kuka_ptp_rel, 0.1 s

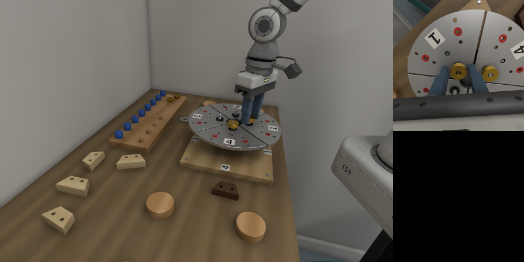R joints 32 15 134 0 31 -161, 370 -192 119, 0 0 -100, 78 63 0, 35. Torso joints 554. Base. Camera 575 338 388, -10 -86 -51, -99 9 6

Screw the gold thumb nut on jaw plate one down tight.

; hold
